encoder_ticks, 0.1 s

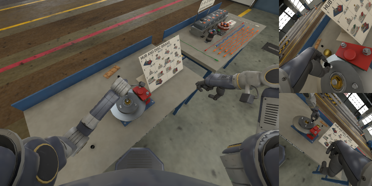R joints 83 47 -55 113 77 -101 -33, 382 -309 312, 0 0 -100, 70 71 0, 16, tips 17 25 107, 17 69 108, 6 43 74, -10 40 66, -21 39 60. L joints 25 25 -63 97 -5 -85 50, 497 88 157, 0 0 -100, -98 -18 0, 4, tips 15 -35 124, 16 -63 125, 7 -45 63, -10 -42 56, -22 -42 51. Torso joints 729. Base. Head 0 57. Camera 103 -1 757, 54 0 -84, 0 -100 0
2987,2579,1422,3334,2922,899,1675,16,17,25,107,17,69,108,6,43,74,-10,40,66,-21,39,60,2337,2334,1336,3156,1987,1086,2612,4,15,-35,124,16,-63,125,7,-45,63,-10,-42,56,-22,-42,51,729,0,0,2048,2049,2699

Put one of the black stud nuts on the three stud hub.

2987,2579,1422,3334,2922,899,1675,16,17,24,107,17,69,108,6,44,73,-10,40,66,-22,39,59,2338,2331,1333,3159,1978,1087,2614,0,17,-53,117,18,-46,119,7,-45,63,-10,-42,56,-21,-41,51,729,0,0,2048,2049,2699
